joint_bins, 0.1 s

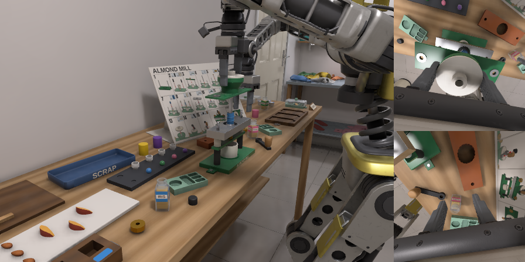R joints 116 44 -126 121 -82 66 11, 366 -174 945, 0 1 -100, 86 -51 -1, 50. L joints 114 25 -97 106 -69 88 64, 376 50 1075, 0 1 -100, -27 -96 -1, 76. Torso joints 426. Base. Camera 231 891 1193, 27 -91 -31, -96 -28 0

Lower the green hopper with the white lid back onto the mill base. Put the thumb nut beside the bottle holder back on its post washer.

121 147 130 127 119 132 122 104 123 126 124 130 122 123 131 152 128 128 128 128
